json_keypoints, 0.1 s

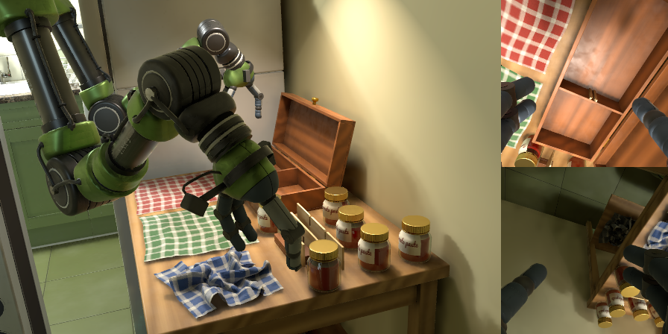R 384 -621 214, 23 11 -97, -45 89 0, 73, tips 0 -45 145, 12 45 147, -12 45 147. L 539 135 204, 0 0 -100, 93 37 1, 92, tips 0 55 145, 12 -54 147, -12 -54 147. Base. Camera 236 -1174 522, 22 92 -33, 96 -26 -7
{"right": {"points": [356.4, -635.1, 329.8, 404.8, -662.6, 213.9, 363.1, -580.0, 213.8], "thumb": [0.0, -45.1, 145.3], "index": [11.5, 44.5, 146.7], "middle": [-11.5, 44.5, 146.7]}, "left": {"points": [538.2, 134.3, 323.5, 590.8, 155.7, 203.8, 486.7, 113.7, 203.2], "thumb": [0.0, 55.1, 145.2], "index": [11.5, -54.3, 146.5], "middle": [-11.5, -54.3, 146.5]}, "base": [0.0, 0.0, 0.000]}

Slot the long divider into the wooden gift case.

{"right": {"points": [356.9, -635.3, 329.7, 405.3, -662.6, 213.8, 363.7, -580.3, 213.7], "thumb": [0.0, -44.7, 145.4], "index": [11.5, 45.1, 146.3], "middle": [-11.5, 45.1, 146.3]}, "left": {"points": [538.6, 128.4, 323.0, 590.1, 149.3, 203.3, 488.3, 108.2, 202.7], "thumb": [0.0, 53.1, 145.2], "index": [11.5, -52.3, 146.5], "middle": [-11.5, -52.3, 146.5]}, "base": [0.1, 0.0, 0.000]}
